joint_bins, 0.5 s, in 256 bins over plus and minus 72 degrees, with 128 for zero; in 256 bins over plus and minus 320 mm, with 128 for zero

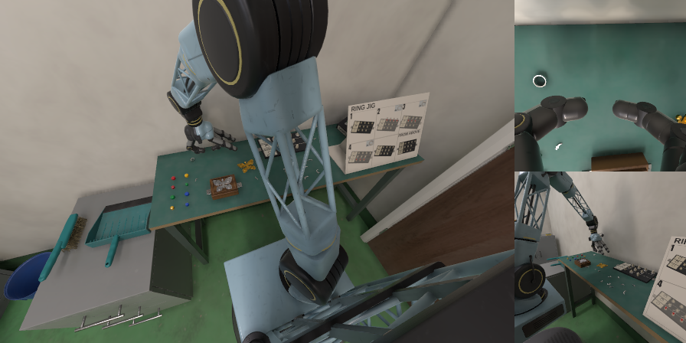R joints -27 19 -8 107 -7 50 123, 656 184 64, 12 -10 -99, -17 -98 8, 28, tips 0 -27 158, 30 125 157, 0 25 160, -30 124 157. Torso joints 258. Camera 12 177 625, 60 -22 -77, -35 -94 0

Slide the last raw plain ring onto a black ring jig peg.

129 133 142 122 118 124 131 47 128 128 128 128 128 128 128 128 128 128 128 128 128
